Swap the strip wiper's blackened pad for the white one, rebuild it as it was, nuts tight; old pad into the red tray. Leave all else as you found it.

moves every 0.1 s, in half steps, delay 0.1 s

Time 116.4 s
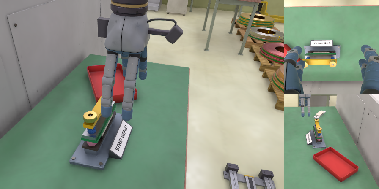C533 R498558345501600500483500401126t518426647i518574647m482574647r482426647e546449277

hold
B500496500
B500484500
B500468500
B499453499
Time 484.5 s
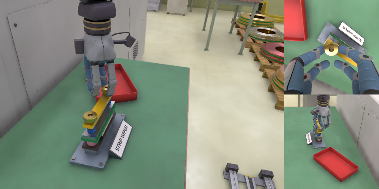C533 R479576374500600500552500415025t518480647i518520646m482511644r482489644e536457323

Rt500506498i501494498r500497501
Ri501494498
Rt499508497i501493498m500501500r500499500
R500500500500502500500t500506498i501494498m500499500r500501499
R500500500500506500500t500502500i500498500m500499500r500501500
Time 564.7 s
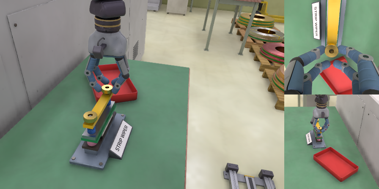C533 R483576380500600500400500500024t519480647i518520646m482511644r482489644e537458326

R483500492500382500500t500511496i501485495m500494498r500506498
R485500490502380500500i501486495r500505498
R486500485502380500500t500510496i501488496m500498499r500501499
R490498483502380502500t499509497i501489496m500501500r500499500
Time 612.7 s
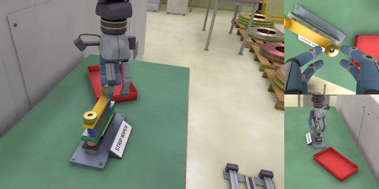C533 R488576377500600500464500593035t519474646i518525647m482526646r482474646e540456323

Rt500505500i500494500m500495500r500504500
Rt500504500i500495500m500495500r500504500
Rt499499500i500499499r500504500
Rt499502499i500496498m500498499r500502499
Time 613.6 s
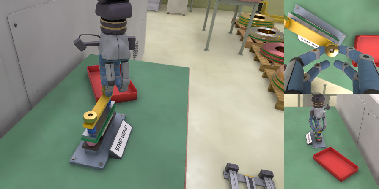C533 R487576377500600500463500593025t518480646i518521646m482508642r482492642e540456324

R498500504500468500500
R497500506500450500500r500501500
R493500509500426500500
R489500511500404500500
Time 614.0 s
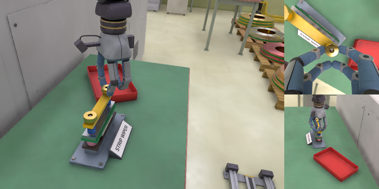C533 R487576378500600500441500580024t519481646i518521646m482507642r482493642e539456324

R487500510500390500500
R485498508502384500500
R485498506502382502500
R482500504502382502500
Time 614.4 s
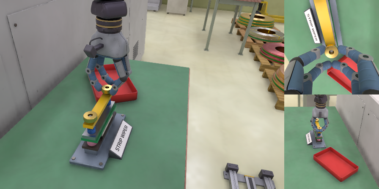C533 R484576380500600500401500517023t520481646i518520646m482507642r482493642e537458325

R482500500502382500500
R482498498502382500500
R483498494500384500500i500485495m500499500r500501500
R485498490500384502500
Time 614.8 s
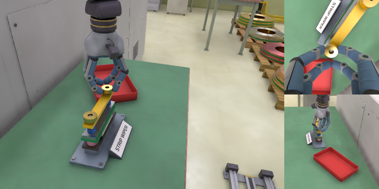C533 R481576379500600500420500440023t520480646i518520646m482507642r482492642e536458325

R488500485500382502500
R490498485502382502500t499511496i500486495m500501500r500500501
R492500485502382502500i500487495r500499500
R500500482502384500500t499509497i501488496m500503501r500498501
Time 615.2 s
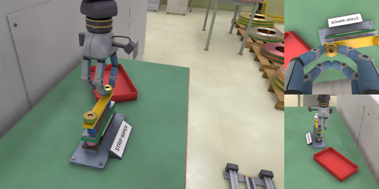C533 R479576377500600500479500402024t520480646i518520646m482507642r482492642e535458324

R500500484500396500500t499510497m500501501r500499500
R504500485500416500500t499511497i501486496
R505500491500444502500t499512496i501485495m500498499r500502499
Ri501485495
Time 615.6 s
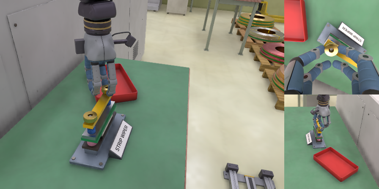C533 R479576374500600500548500412024t519480647i518520646m482509643r482491643e536457323

R502500500500492500500t499510497i501489497m500501500r500499501
Ri501489497r500498501
Ri501490497r500497501
R500500500500504500500t500505498i500494498r500499500
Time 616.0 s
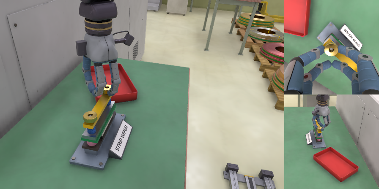C533 R480576373500600500558500419024t519480647i518520647m482509643r482491643e536457322

R498500500500508500500t501500500i500499500m500499499r500502499
R498500502500520500500t500499500i500501500r500501499
R496500504500534500500m500500499
R497500508500560500500t500499500i500501500m500501500r500499500
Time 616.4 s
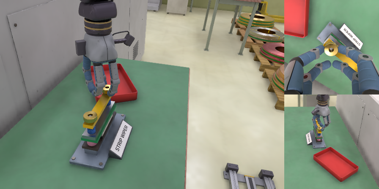C533 R479576374500600500550500413027t519478647i518521647m482508642r482491642e536457322

R497500512498588500500m500502501r500498501
R500500516498608500500t500495499i500505499m500506501r500494501
R500502518498614500500t499492499i500507500m500514503r500486503
R504502518500616498500t499494499i500506500m500515503r500485503
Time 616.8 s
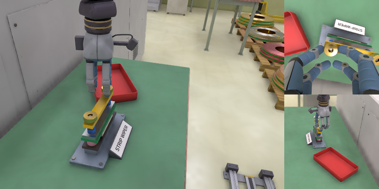C533 R479576376500600500489500401033t519475647i518524647m482512643r482488643e535458324

R508500515500616498500t499498500i500503500m500513503r500487503
R512500513500616500500t500501500m500508502
R514500513498616500500r500496501
R515500508498616500500
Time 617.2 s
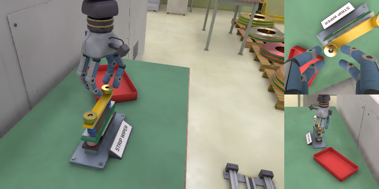C533 R481576379500600500421500439041t518471646i518528647m482526646r482474646e536458326

R517500504500616500500
R518500502500616500500m500501500r500499500
R518502500498616500500
R516500496498616500500
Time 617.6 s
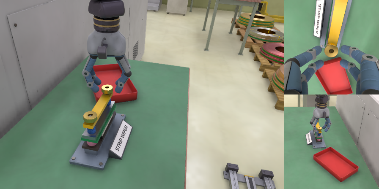C533 R484576380500600500401500516040t519471646i518528647m482527646r482473646e538457326

R515500490500616500500
R513500486500616498500
R510500485498616500500
R506500485498616500500
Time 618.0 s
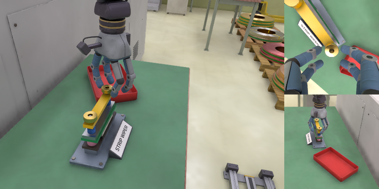C533 R487576378500600500444500583040t519471646i518528647m482528646r482472646e540456324

R504500483500616500500
R500500482500616498500
R498500482498616500500
R494500485498616500500
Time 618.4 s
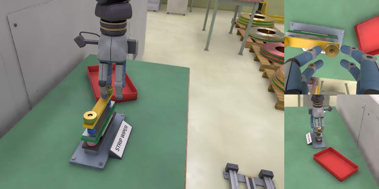C533 R488576375500600500522500598040t519471646i518528647m482528646r482472646e540455322

R490500485498616500500
R486500487500616500500
R485500490500616500500
R483500494498616500500
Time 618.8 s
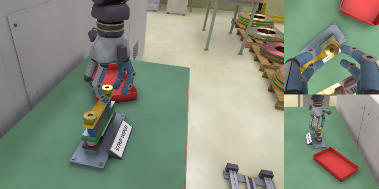C533 R486576372500600500580500560040t519471646i518528647m482528646r482472646e540455321

R484500498498616500500
R484500500498616498500
R484500502500616498500
R486502504500592500500
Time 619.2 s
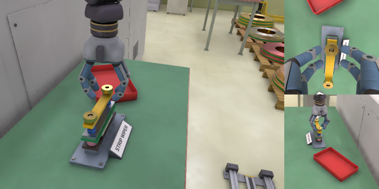C533 R483576371500600500599500483040t519471646i518528647m482528646r482472646e538455321

R492500503500548500500
hold
hold
hold
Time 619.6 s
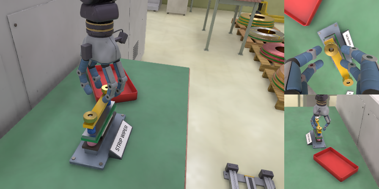C533 R481576372500600500583500445040t519471646i518528647m482528646r482472646e537456322

Rt500503500i500497500m500497500r500503500
Rt500506500i500495500m500494500r500505500
Rt500509500m500491500
Rt500504500i500495500m500496500r500505500
Rt500504500i500495500m500496500r500505500
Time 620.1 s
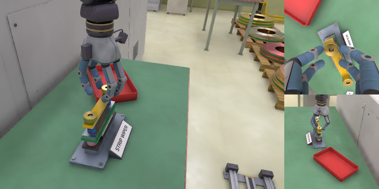C533 R481576372500600500583500445031t519477646i518524646m482523646r482476646e537456322

Rt500499500i500495500m500497500r500505500
Rt500503499i500497499m500497499r500503499
Rt500507498i500491497m500491497r500508497
Rt500512496i500485494m500486495r500513495
